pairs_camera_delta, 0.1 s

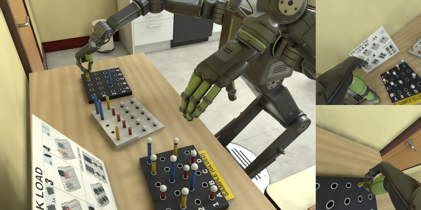R -341 -168 1191, 0 79 62, -99 -8 10, 4, tips 15 37 125, 24 54 126, 6 58 125, -10 41 61, -21 41 55. L 109 -6 527, 0 79 61, 93 -23 30, 96, tips 15 12 123, 21 -106 124, 4 -106 125, -13 -107 122, -28 -104 102. Base. Camera 678, 0 -79 -61

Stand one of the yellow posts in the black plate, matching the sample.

R: position x=+0 y=-1 z=+0 grip=+1 thumb thumb_x=+0 thumb_y=-2 thumb_z=+0 index index_x=+0 index_y=+2 index_z=+0 middle middle_x=+0 middle_y=+2 middle_z=+0 ring ring_x=+0 ring_y=+0 ring_z=+0 little little_x=+0 little_y=+0 little_z=+0 | L: position x=+0 y=+0 z=+0 | base forward=+0 left=+0 turn_left=+0.0
